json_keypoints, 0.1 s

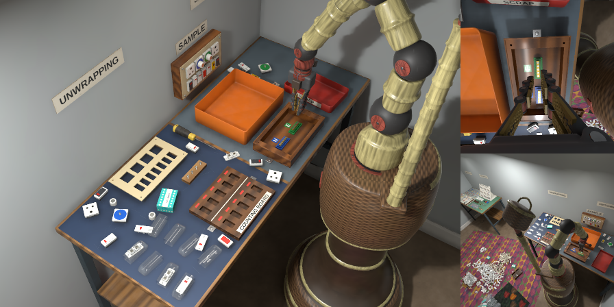R 337 -230 123, 0 0 -100, -94 34 0, 15. Base. Camera 248 1228 1474, 16 -64 -75, -97 -24 0
{"arm": {"points": [336.0, -229.5, 242.6, 352.9, -235.9, 122.7, 320.1, -223.9, 122.5]}, "base": [0.0, 0.0, 0.000]}

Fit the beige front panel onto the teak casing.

{"arm": {"points": [382.7, -194.5, 253.1, 418.4, -207.6, 133.3, 347.9, -181.9, 133.0]}, "base": [0.0, -0.2, 0.000]}
